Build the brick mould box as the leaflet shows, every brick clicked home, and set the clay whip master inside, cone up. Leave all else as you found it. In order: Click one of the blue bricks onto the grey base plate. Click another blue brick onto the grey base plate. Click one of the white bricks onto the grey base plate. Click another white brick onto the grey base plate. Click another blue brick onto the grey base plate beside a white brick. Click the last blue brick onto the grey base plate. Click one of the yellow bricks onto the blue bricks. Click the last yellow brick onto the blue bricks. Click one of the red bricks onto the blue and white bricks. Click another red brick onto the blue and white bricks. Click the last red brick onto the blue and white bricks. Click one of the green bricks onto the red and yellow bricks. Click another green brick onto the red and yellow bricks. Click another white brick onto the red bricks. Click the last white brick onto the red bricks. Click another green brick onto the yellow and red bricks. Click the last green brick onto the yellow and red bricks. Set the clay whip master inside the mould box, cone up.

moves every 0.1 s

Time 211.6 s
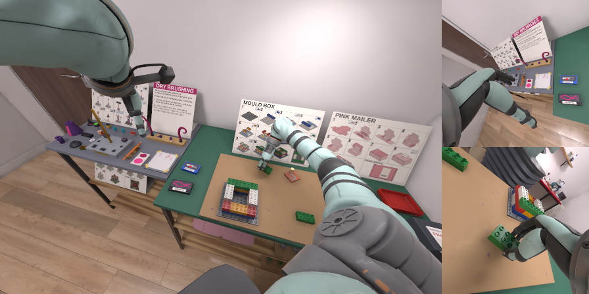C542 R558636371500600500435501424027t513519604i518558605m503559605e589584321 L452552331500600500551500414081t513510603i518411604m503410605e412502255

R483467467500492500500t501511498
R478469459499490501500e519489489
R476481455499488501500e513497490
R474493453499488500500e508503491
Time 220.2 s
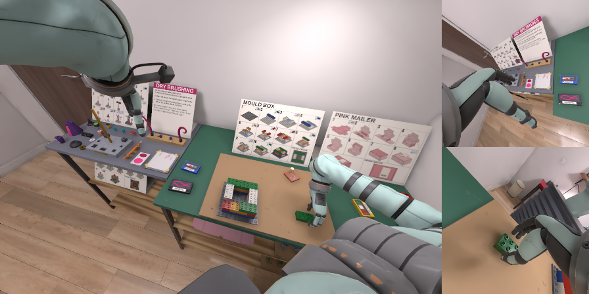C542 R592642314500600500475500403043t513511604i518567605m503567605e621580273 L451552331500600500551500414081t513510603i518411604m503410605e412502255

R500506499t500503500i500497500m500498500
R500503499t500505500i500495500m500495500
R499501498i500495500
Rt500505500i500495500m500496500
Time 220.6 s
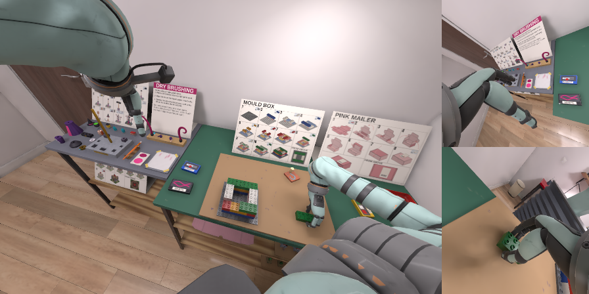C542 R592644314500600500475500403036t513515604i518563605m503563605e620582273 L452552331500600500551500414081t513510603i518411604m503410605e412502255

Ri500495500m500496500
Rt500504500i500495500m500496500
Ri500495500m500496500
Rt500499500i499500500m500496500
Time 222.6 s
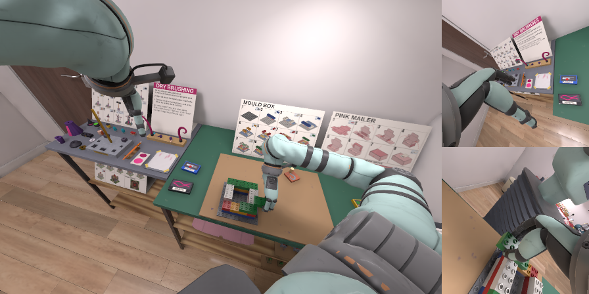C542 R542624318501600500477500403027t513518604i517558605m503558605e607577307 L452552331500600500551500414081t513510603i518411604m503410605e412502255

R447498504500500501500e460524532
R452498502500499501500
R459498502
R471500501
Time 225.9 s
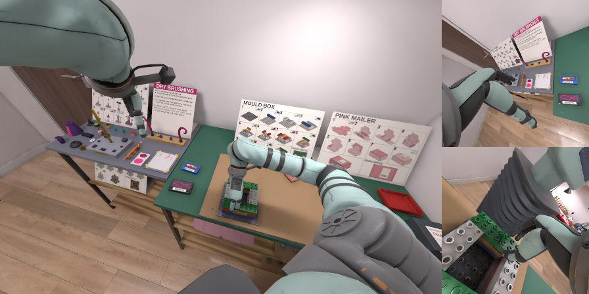C542 R518630320500600500479500402035t512515605i518562606m503562605e587590320 L452552331500600500551500414081t513510603i518411604m503410605e413502255

R487494481t500499500
R491498486m500501500
R496500494
R499503498
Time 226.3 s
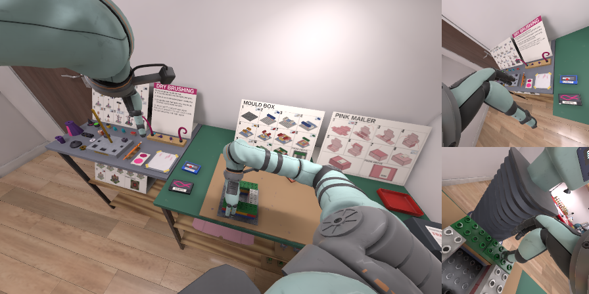C542 R514629316500600500479500402038t512514605i518565606m503564605e585592320 L452552331500600500551500414081t513510603i518411604m503410605e413502255

R500504499i500499500
R501506499
R500509499
R500513499
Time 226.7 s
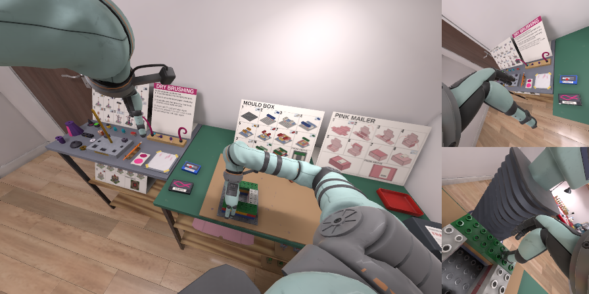C542 R514631316500600501479501402039t513513604i518564606m503564605e584593320 L452552331500600500551500414081t513510603i518411604m503410605e413502256

R500515499t500501500
R501515500
Rt500503501
hold
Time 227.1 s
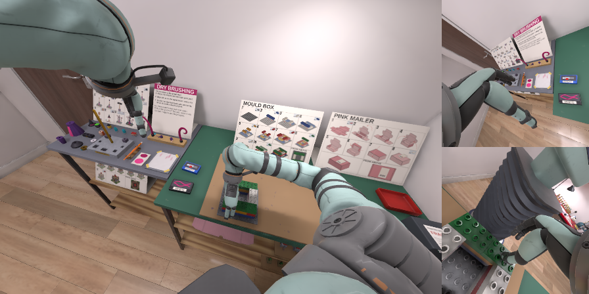C542 R514631317501600504479504402040t513512604i518564606m503564605e584594321 L452553332500600500551500414081t513510603i518411604m503410605e413502257

Rt500504501
R501513501
R500500501500500500500i500501499m500501500 L501499501
Rt499503502
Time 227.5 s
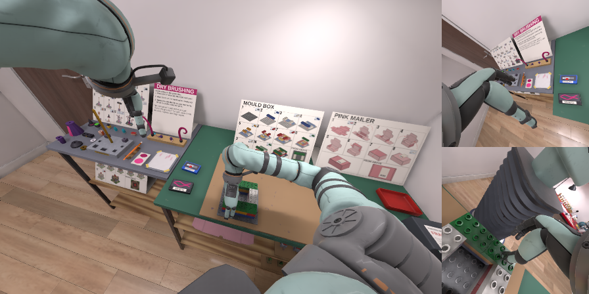C542 R514631316502600506479506402038t513514604i518564606m503564605e584593321 L452553331500600500551500414081t513510603i518411604m503410605e413502256

R500500500i500501500 L500498500
hold
L500498497
R501501500497500501500t499503499i500495500m500495500
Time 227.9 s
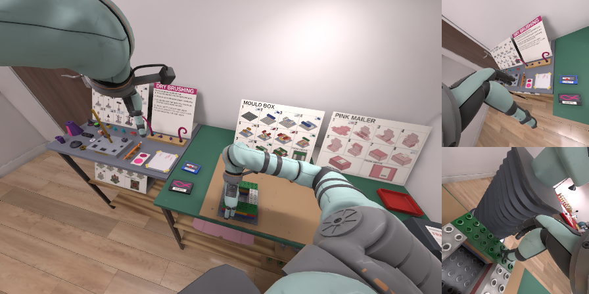C542 R514631316501600505479505402037t513515606i518565606m503565605e585593320 L452552331500600500551500414081t513510603i518411604m503410605e413502256

R501499503494501501500t500507499i500497500m500499500
R501496504494501501500t500511498i500495499m500498500
R501492502t501513497i500494499m500497499
R505489503499501500500t500498500i500498500m500497500
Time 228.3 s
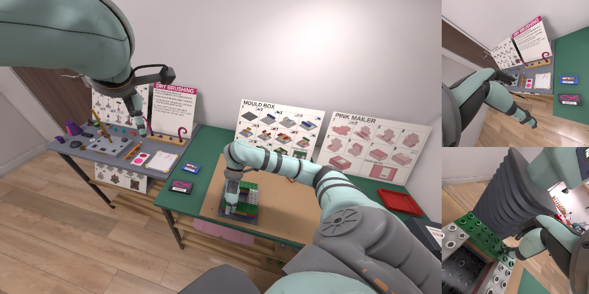C542 R514629317500600499478499403024t513525604i518560605m503562605e585592320 L452553331500600500551500414081t513510603i518411604m503410605e413502255

R514489508500505500500
R525493516500509500500
R536496524500513500500e529487484
R543498529500515500500e531486480
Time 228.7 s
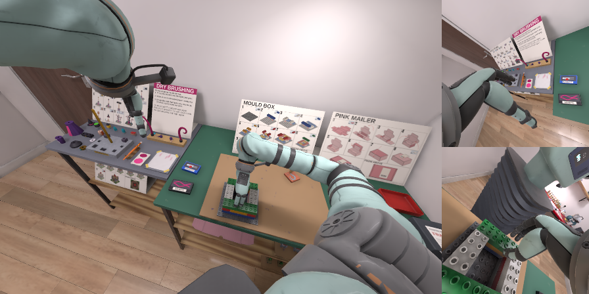C542 R525626324499600498465498406028t513519604i518560605m503560605e595586316 L452553331500600500551500414081t513510603i518411604m503410605e413502255

R546499531500516500500e528484481
R547499533501517499500e524483483
R547499533501517499500e519486485
R548499533500517499500e514488488
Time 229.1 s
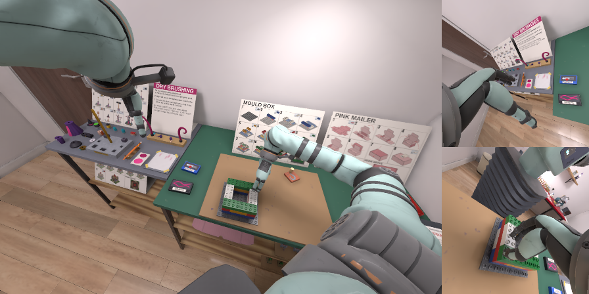C542 R545626339498600498443498418028t513519604i518560605m503560605e606579308 L452553331500600500551500414081t513510603i518411604m503410605e412502255

R548499533500517499500e510490491
R548499533501516499500e506493495
R548501533501517499500
R548503533500517499500
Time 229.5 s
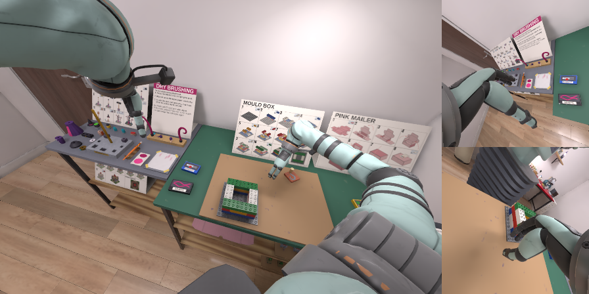C542 R567627354498600498424497435028t513519604i518560605m503560605e609575305 L452553331500600500551500414081t513510603i518411604m503410605e412502255

R548503533501517499500
R545503531501516499500
R539503527501514499500
R530503520500511499500
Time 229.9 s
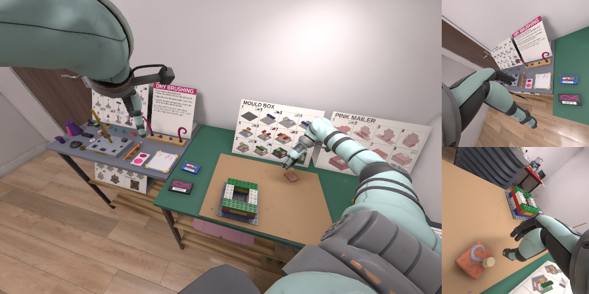C542 R587629367497600499411497455028t513519605i518560605m503560605e605575310 L451553331500600500551500414081t513510603i518411604m503410605e412502255

R520503513500507499500
R511502507501504498500
hold
hold
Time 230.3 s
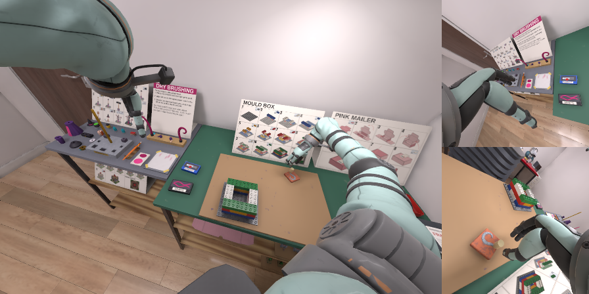C542 R593630372498600499408498462028t513519605i518560605m503560605e602576313 L451553331500600500551500414081t513510603i518411604m503410605e412502255

R499498498500500500500
hold
hold
R500502495501500499500
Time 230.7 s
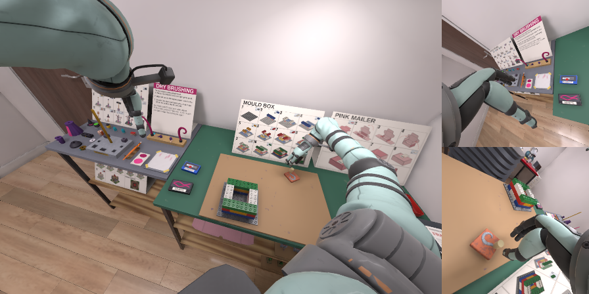C542 R593630372498600499407498462028t513519605i518560605m503560605e602576313 L451553331500600500551500414081t513510603i518411604m503410605e412502255

R501506491501500498500
R501508492
R501509494
R500510496
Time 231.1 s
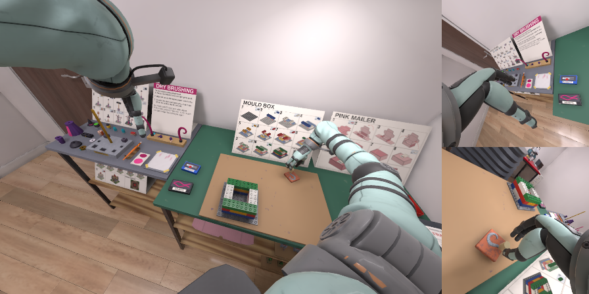C542 R593634369500600500407500462028t513519605i518560605m503560605e603578311 L451553331500600500551500414081t513510603i518411604m503410605e412502255

R499509498t500503500i500497500m500497500
R499506499t500505500i500495500m500495500
R500503499i500495500m500495500
Rt500505500i500495500m500495500
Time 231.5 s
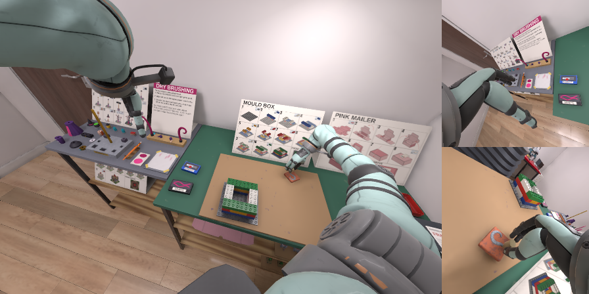C542 R593638369500600500407500462020t513523605i518556605m503556605e602580311 L451553331500600500551500414081t513510603i518411604m503410605e412502255

R499499498t500504500i500495500m500495500
Rt500504500i500495500m500495500
Rt500504500i500495500m500495500
Rt500505500i500494500m500495500
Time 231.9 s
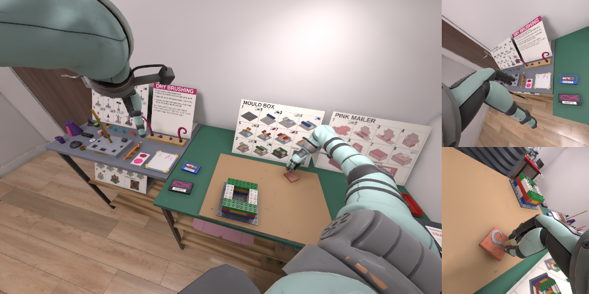C542 R593639369500600500407500462012t513526605i518551606m503550605e602580311 L451553331500600500551500414081t513510603i518411604m503410605e412502255

Rt500499500i500500499m500495500
Rt500505498i500497498m500499499
Rt501509497i499495498m500499499
R500495499t501510497
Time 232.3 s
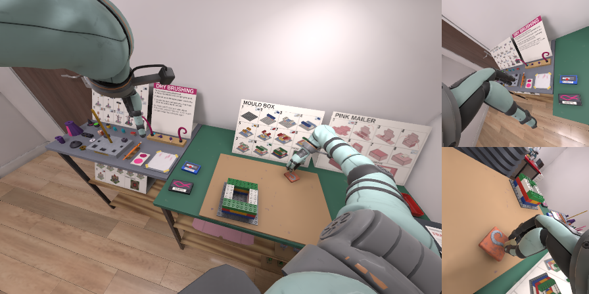C542 R593639369500600500407500462010t513527605i518550605m503549606e602580311 L451553331500600500551500414081t513510603i518411604m503410605e412502255

R500492498m500498499
R499487498t500508498i500494498
R499483498
R500484498
